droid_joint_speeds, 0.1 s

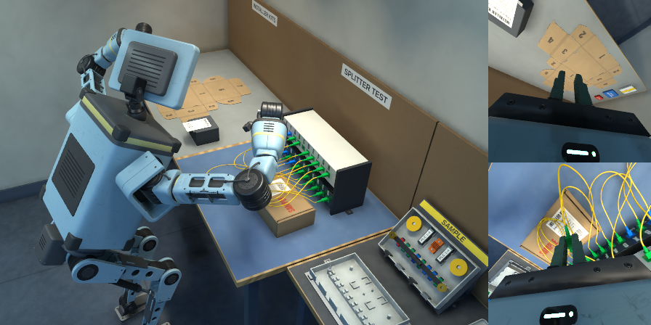R joints 146 59 -90 104 -73 105 -92, 487 -322 191, 0 1 -100, 65 76 1, 11. L joints 155 75 -81 114 -85 109 -125, 448 417 275, 37 11 -92, -29 96 0, 19. Torso joints 301. Base. Camera -317 -1294 1149, 46 65 -61, 81 -58 0

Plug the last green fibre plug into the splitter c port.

[-0.28, -0.54, 0.03, -0.71, -0.24, -0.15, -0.90, 1.00, 0.00, 0.00, 0.00, 0.00, 0.00, 0.00, 0.00, 0.83, 0.000, 0.000, 0.000, 0.00]
